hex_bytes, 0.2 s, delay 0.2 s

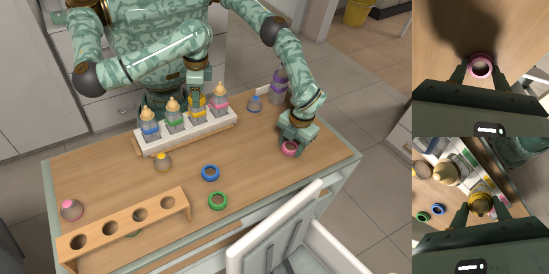R -29 581 665, -1 100 0, 4 0 100, 54. L 267 699 560, -1 100 -1, 67 0 -74, 54. Base. Camera 725, 0 76 65, 100 0 0

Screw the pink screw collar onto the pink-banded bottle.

7FF7FF8007E880F82B66C8028038048008008008BC800800800
